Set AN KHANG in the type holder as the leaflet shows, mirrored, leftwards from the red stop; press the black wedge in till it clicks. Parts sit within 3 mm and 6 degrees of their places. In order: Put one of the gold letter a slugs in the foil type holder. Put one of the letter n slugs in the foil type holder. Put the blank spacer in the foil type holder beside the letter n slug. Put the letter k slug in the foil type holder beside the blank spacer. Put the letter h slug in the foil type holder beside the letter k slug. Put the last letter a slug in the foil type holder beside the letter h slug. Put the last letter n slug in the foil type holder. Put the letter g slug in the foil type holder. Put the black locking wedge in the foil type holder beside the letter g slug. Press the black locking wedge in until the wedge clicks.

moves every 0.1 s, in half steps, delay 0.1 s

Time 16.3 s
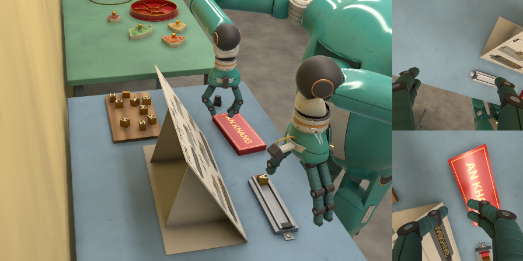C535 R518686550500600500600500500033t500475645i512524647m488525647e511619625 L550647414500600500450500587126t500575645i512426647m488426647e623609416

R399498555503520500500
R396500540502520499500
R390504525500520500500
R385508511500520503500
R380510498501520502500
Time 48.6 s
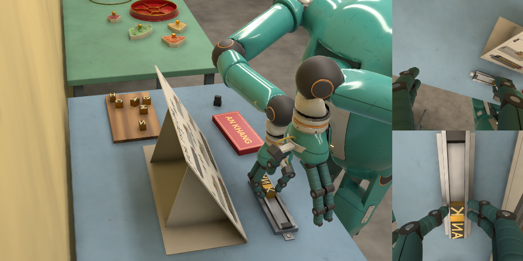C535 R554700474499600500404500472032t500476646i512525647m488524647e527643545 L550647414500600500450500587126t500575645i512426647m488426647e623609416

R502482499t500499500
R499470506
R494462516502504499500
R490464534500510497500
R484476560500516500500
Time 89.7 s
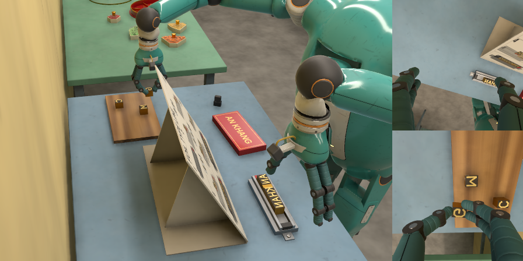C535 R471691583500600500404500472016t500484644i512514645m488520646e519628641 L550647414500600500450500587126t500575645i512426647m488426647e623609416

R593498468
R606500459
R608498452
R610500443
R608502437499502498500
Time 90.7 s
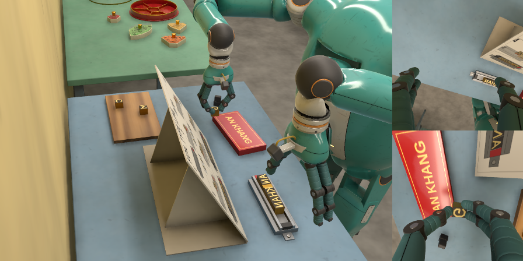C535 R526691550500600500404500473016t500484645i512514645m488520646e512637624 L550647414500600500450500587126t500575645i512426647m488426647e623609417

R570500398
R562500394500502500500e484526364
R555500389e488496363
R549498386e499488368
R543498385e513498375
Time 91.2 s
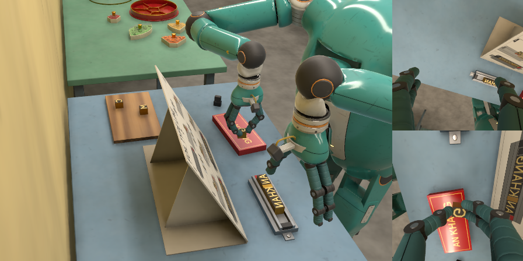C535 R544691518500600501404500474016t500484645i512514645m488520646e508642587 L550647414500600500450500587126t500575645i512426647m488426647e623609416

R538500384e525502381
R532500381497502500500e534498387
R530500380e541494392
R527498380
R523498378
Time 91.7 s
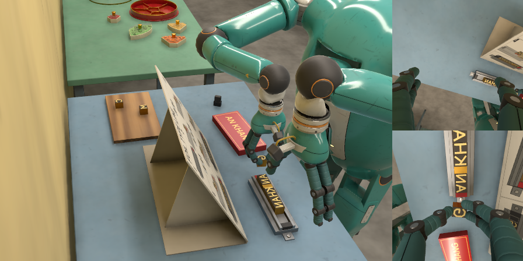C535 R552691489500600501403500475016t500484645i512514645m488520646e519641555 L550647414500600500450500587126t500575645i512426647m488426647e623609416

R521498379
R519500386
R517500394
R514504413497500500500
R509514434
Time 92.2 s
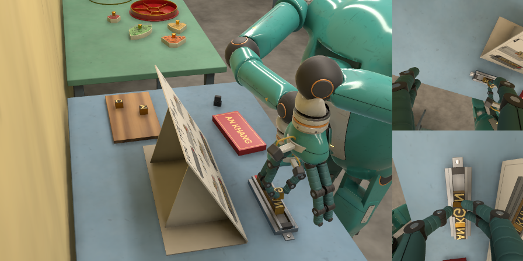C535 R559692459500600501403500475016t500484645i512514645m488520646e539636532 L550647414500600500450500587126t500575645i512426647m488426647e623609417

R504520460i500500501m500486495
R500522483
R496516495
R498508501
hold
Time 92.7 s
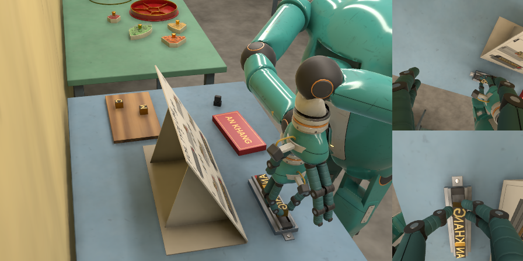C535 R559696454500600500403500475016t500484645i512514646m488520646e545637528 L550647414500600500450500587126t500575645i512426647m488426647e623609417

hold
hold
R502500496500488500500
R504502492501470502500
R503506493501472502500
R500508497500486500500
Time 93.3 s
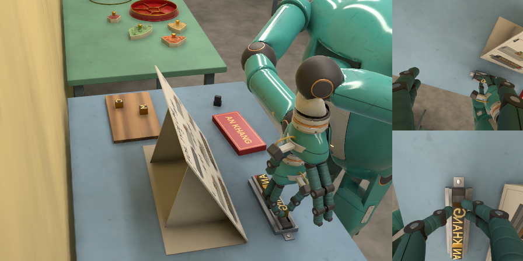C535 R560697453499600500408500462016t500484645i512514646m488520646e546637527 L550647414500600500450500587126t500575645i512426647m488426647e623609416

R500510500
R500512500
R498510501
R499506506
R497504510
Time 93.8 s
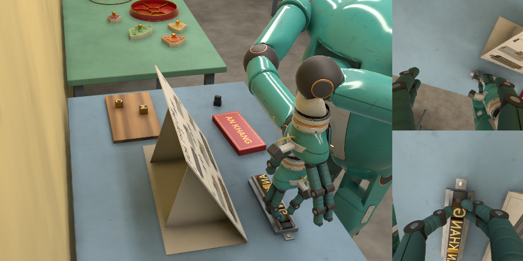C535 R560699453500600500409500459016t500484645i512514646m488520646e546638527 L550647414500600500450500587126t500575645i512426647m488426647e623609416

R495504511
R497502510
hold
R498502501
hold
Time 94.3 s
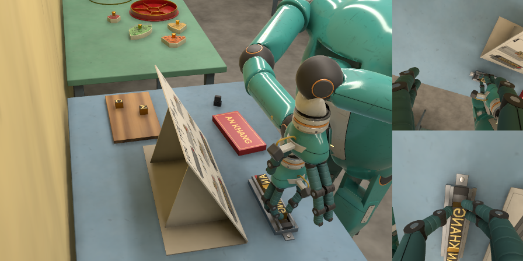C535 R559700455500600500409500459016t500484645i512514646m488520646e544639529 L550647414500600500450500587126t500575645i512426647m488426647e623609416

hold
Rt500506498m500490497
Rt500502499m500497499
Rt500499500i500501500m500501500
Rt500498500i500503500m500502500
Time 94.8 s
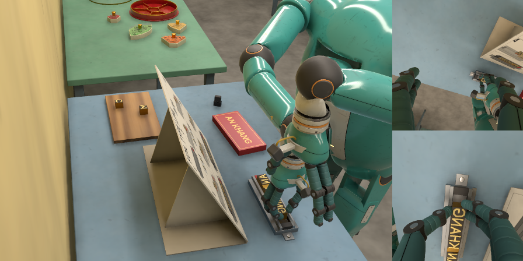C535 R559700455500600500409500459018t500482645i512514646m488521646e544639529 L550647414500600500450500587126t500575645i512426647m488426647e623609417

Rt500497500i500504500m500503500
Rt500495500i500507500m500505500
Rt500493500i500510500m500505500
Rt500495500i500510500m500502500
Ri500505500m500499500
Ri500501500m500499500
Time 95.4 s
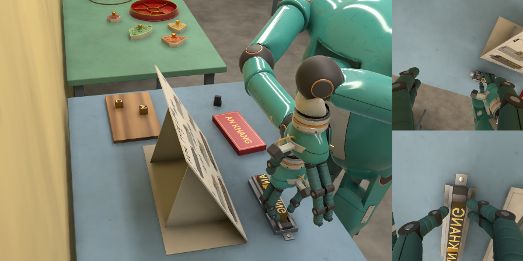C535 R559700455500600500409500459034t500475645i512526646m488525646e544639529 L550647414500600500450500587126t500575645i512426647m488426647e623609417

R500498500
R500486500e496486498
R500474503
R498464514500502500500
R495462531500504500500
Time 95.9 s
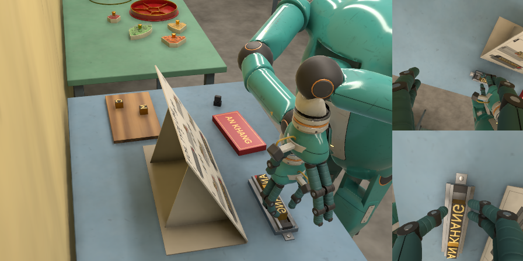C535 R559695456500600500409500459033t500475645i512525646m488525646e541636530 L550647414500600500450500587126t500575645i512426647m488426647e623609416

R488474558500508500500
R483488586502512499500
R478492607502514499500e422516583
R473490620502514499500e422512598
R471490627502516499500e428512606
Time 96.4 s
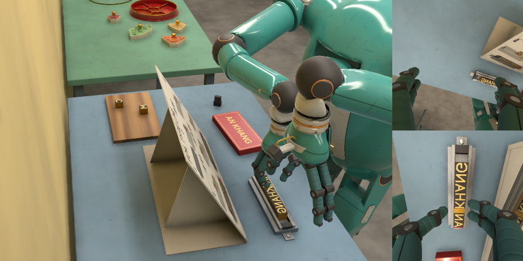C535 R554690480500600499405499469033t500475645i512525646m488525646e522639549 L550647414500600500450500587126t500575645i512426647m488426647e623609416

R466490628502516499500
R462492626502516499500
R459490625502516499500
R456492623503516500500
R452496621504516499500
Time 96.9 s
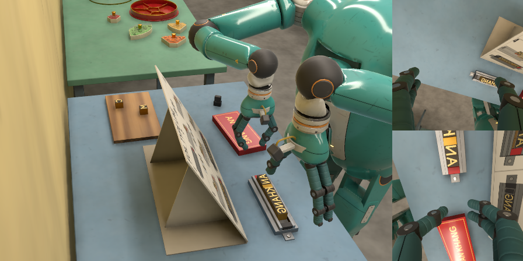C535 R541687517499600499401499485033t500475645i512525646m488525646e509641581 L550647414499600500450500587126t500575645i512426647m488426647e623609416

R446498620503516498500
R443502620502516499500
R442506618500516500500
R440508615503516500500
R437510612503516500500
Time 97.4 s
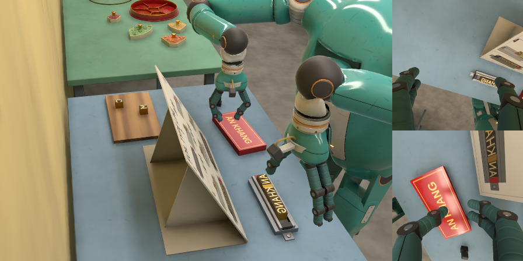C535 R526688547500600500400500499033t500475645i512525646m488525646e510636620 L550647414500600500450500587126t500575645i512426647m488426647e623609416

R437514604502516499500
R444514590500514500500
R454512573500510500500e538460566
R469508549501506502500
R481506528501504502500
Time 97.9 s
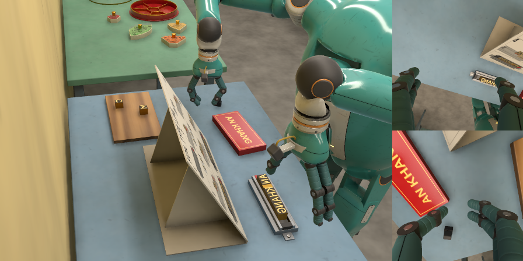C535 R512692569500600500401500511033t500475645i512525646m488525646e521626643 L550647414500600500450500587126t500575645i512426647m488426647e623609416

R491504511
R497500502
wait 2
B500501499
B497506490
B494514476
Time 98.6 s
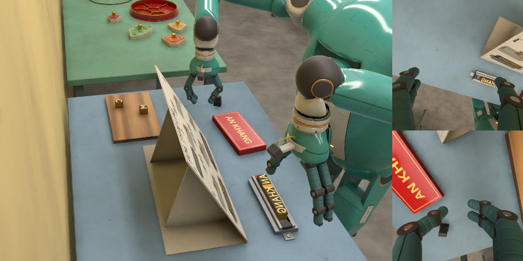C535 R512692570500600500401500512033t500475645i512525646m488525646e523625645 L549647414500600500451500587126t500575645i512426647m488426647e622609416

B491522463
B490525458
B491523462
B494516473
B497507488
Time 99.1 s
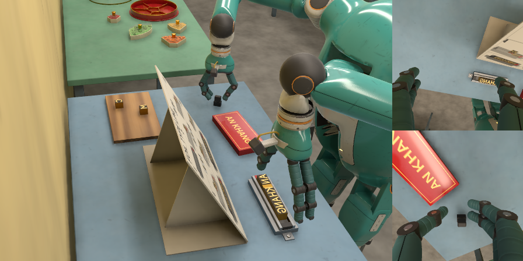C535 R526692576500600500403499525033t500475645i512525646m488525646e546625649 L542647416499600500463500593126t500575645i512426647m488426647e614609409

hold
hold
hold
hold
hold
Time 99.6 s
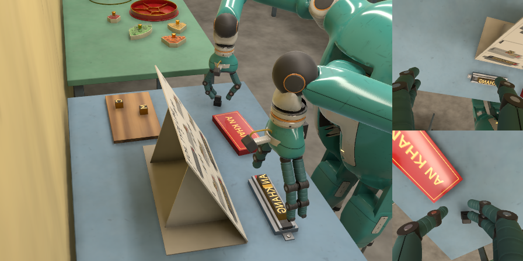C535 R526692577500600500403500526033t500475645i512525646m488525646e547625649 L541647417500600500464500593126t500575645i512426647m488426647e614609409

hold
hold
R500500511500502500500
R500500525
R498500544500504500500
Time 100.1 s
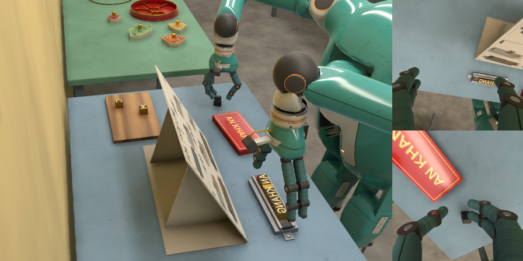C535 R526692579500600500404500527033t500475645i512525646m488525646e549624651 L541647417500600500463500593126t500575645i512426647m488426647e614609409

R496502557500506500500
R496506548500506500500
R498510530500504500500
hold
R499502504
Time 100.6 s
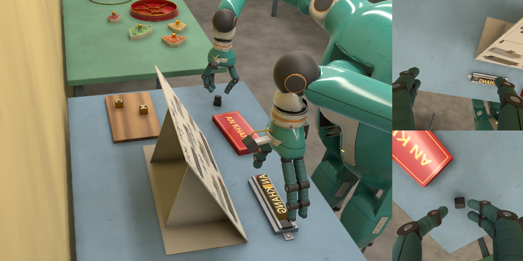C535 R525693590500600500405500531033t500475645i512525646m488525646e556618656 L541647417500600500463500593126t500575645i512426647m488426647e614609409

hold
R500500500
hold
R499506501500496500500
R497514503500494500500
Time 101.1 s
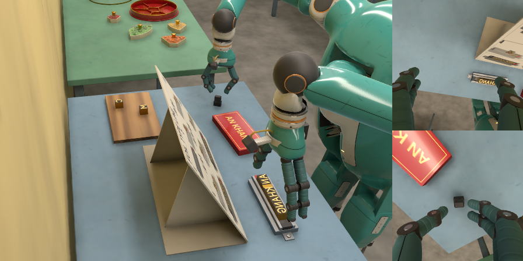C535 R525694590500600500404500529033t500475645i512525646m488525646e556618656 L541647417500600500463500593126t500575645i512426647m488426647e614609409

R499524501499494499500
R497528500
R497524500500498500500
R500518500
hold
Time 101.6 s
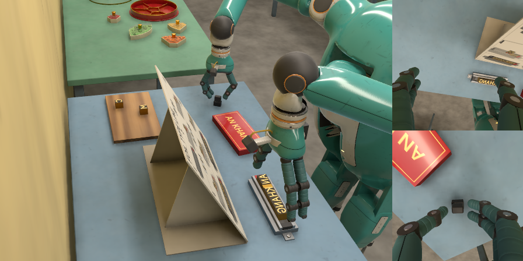C535 R524700590500600500404500527033t500475645i512525646m488525646e555622656 L541647417500600500464500593126t500575645i512426647m488426647e614609409

hold
R500500500
hold
Rt500504500i500497500m500496500
Rt500512500i500489500m500489500
Rm500489500
Rt500505500i500490500m500495500
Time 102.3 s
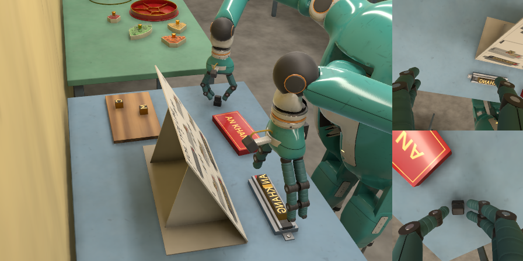C535 R525700590500600500404500527021t500481646i512520646m488519647e555622656 L541647417500600500463500593126t500575645i512426647m488426647e614609409

Rt500499500i500496501m500501500
Rt500503499i500501500m500497499
Rt500508497i500499499m500494498
Rt500511496i500497498m500492497
R500498500t500507498i500497499m500493498
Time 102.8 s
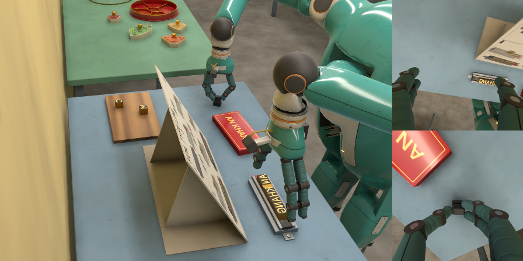C535 R525700590500600500404500527015t500484645i512514646m488518647e555622656 L541647417500600500463500593126t500575645i512426647m488426647e614609409

R500488500
R500476500t500504499m500491498
R500458497
R502444490
R506454475501498501500
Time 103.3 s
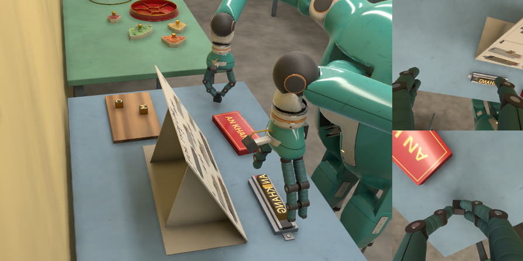C535 R525693590500600500404500527013t500485646i512512645m488519647e555618656 L541647417500600500464500593126t500575645i512426647m488426647e614609409

R509472455500496500500
R515488430501494499500
R520498408501492499500
R523502389500492500500
R524500379500492500500e424552398
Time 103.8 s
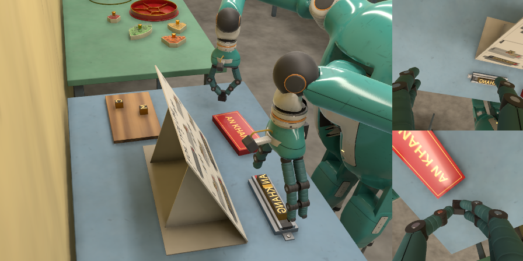C535 R529688572500600501402500521013t500485646i512512645m488518647e541629643 L541647417500600500463500593126t500575645i512426647m488426647e614609409

R527500376500490500500
R527500376499490501500
R526502377497490500500
R524500382499492499500
R523500397500492500500
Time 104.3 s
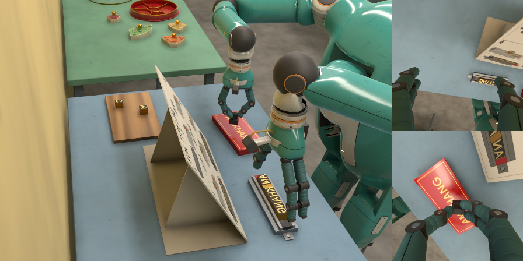C535 R536688538500600500401500512013t500485646i512512645m488518647e527639609 L541647417500600500463500593126t500575645i512426647m488426647e614609409

R520500417499492501500
R514500442
R506500466500498500500
R503500486
hold
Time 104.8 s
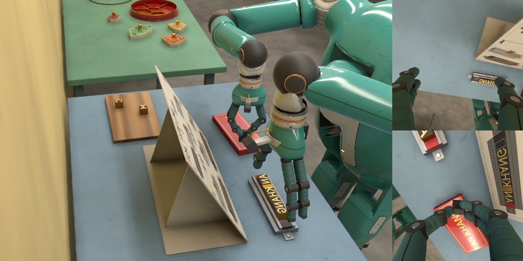C535 R541688521500600501400500508013t500485646i512512645m488518647e525641594 L541647417500600500464500593126t500575645i512426647m488426647e614609409

hold
R500500500
B500499501
B502495508
B506487521
B509480533
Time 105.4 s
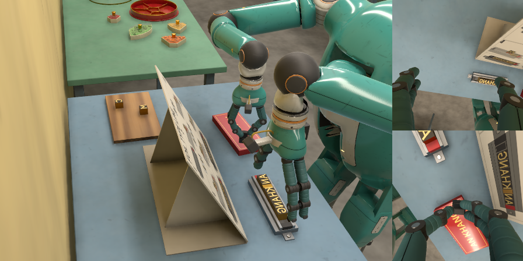C535 R540688520500600501400500506013t500485646i512512645m488518647e522641592 L543647416499600500462500592126t500575645i512426647m488426647e616609410

R496502504 B511476539
B511476538
B508482529
B504491515
hold
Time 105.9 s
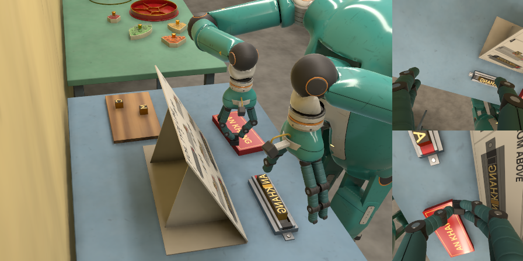C535 R533688518500600501400500494013t500485646i512512645m488518647e508641587 L548647415500600499451500587126t500575645i512426647m488426647e622609417

hold
hold
hold
hold
hold
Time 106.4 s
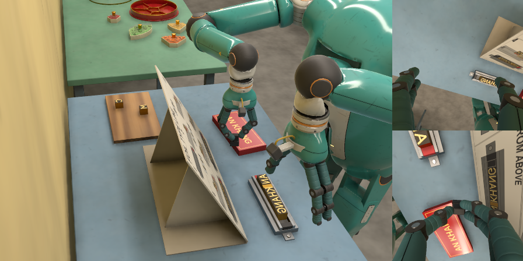C535 R534688517500600501400500494013t500485646i512512645m488518647e508641587 L549647414500600500451500587126t500575645i512426647m488426647e622609417

hold
R503498490
R509498479500498500500
R517498458500496500500
R523500436500496500500
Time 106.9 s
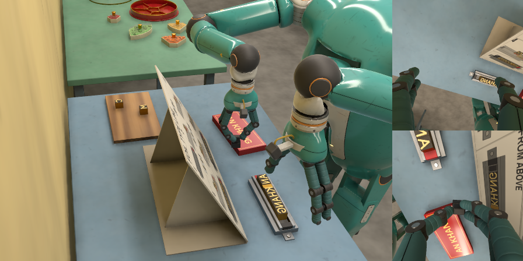C535 R536688513500600501400500492013t500485646i512512645m488518647e509641582 L549647415500600500451500587126t500575645i512426647m488426647e622609417

R529500414500494500500
R536500400498492501500
R542500391497490500500m500491496
R542500388497490500500t500506498i500499499m500490496
R542500388500490500500t500507497i500498499m500489496
